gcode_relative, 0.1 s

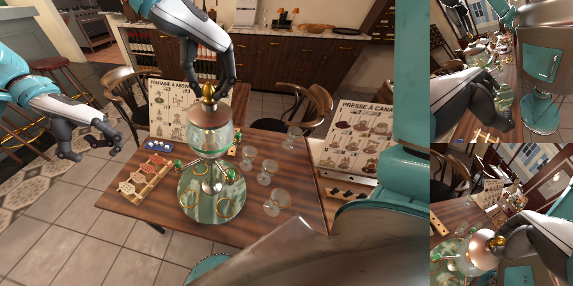R 391 -145 432, -1 0 -100, -50 -87 0, 20, tips 14 28 124, 24 63 125, 7 63 126. L 421 105 328, -46 13 -88, 26 97 1, 34, tips 15 -13 111, 16 -81 111, 6 -43 74. Base. Camera 150 -36 573, 60 -30 -74, -45 -89 0

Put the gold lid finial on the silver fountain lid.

T1 G91 G1 X0.0 Y0.0 Z0.0 A0.0 B0.0 C0.0 S20.5
T1 M100 (thumb) -0.4 -4.1 1.0
T1 M100 (index) 0.0 2.0 0.5
T1 M100 (middle) -0.1 2.5 1.0
